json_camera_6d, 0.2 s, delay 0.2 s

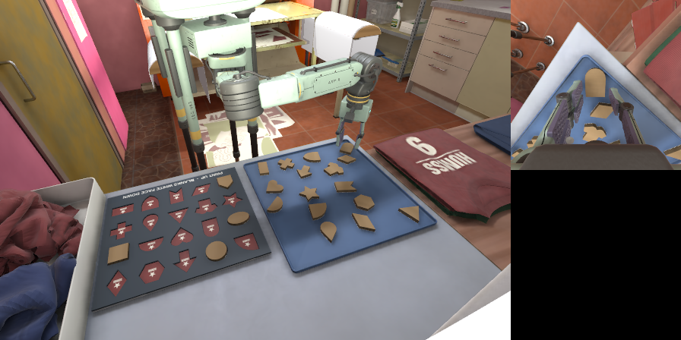R 314 -97 881, 5 76 65, 86 30 -42, 44. Base. Camera 558, -5 -76 -65
{"arm": {"position": [0.314, -0.097, 0.881], "rotation": [0.512, -0.580, 0.634, 0.857, 0.298, -0.420], "gripper": 0.044}, "base": [0.000, 0.000, 0.000]}

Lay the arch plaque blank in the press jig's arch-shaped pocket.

{"arm": {"position": [0.314, -0.086, 0.892], "rotation": [0.512, -0.579, 0.634, 0.857, 0.298, -0.420], "gripper": 0.044}, "base": [0.000, 0.000, 0.000]}
